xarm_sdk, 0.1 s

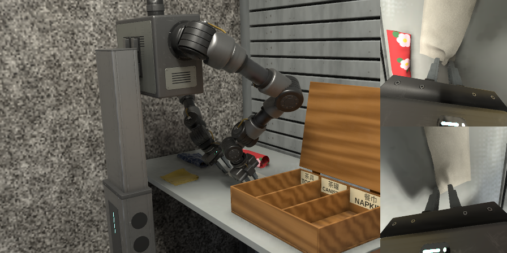R 392 -99 26, 57 10 -82, 82 0 57, 22. L 414 139 25, 57 -10 -82, -82 -1 -57, 22. Base. Camera -636 -1492 639, 46 86 -21, 87 -48 -6
right.set_servo_cartesian([392.5, -99.3, 26.4, 144.9, -4.7, 93.6])
right.set_gripper_position(168)
left.set_servo_cartesian([414.0, 139.0, 25.4, -145.0, -4.8, -92.8])
left.set_gripper_position(168)
base.move(0.0, 0.0, 0.0)

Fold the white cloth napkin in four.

right.set_servo_cartesian([384.5, -99.6, 31.2, 146.4, -4.7, 93.5])
right.set_gripper_position(181)
left.set_servo_cartesian([406.8, 139.2, 29.8, -146.4, -4.7, -92.7])
left.set_gripper_position(181)
